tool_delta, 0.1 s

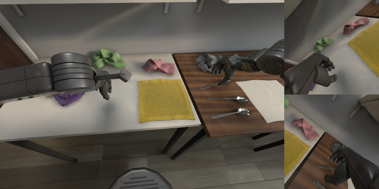R 344 356 380, -1 100 8, -2 -8 100, 52, tips 15 13 124, 21 80 125, 4 80 125, -13 81 122, -28 83 109. L -132 356 281, 0 100 0, 9 0 -100, 18, tips 15 -30 125, 21 -63 125, 4 -64 125, -13 -64 122, -28 -66 109. Base. Head -5 42. Camera 468, 1 79 62, 100 -1 0

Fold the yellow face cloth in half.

R501500500500500500501t500500500i500501499m500501500r500500500l500500500 L499500500500500500501t500500500i500500500m500499500r500500500l500500500 B499489501
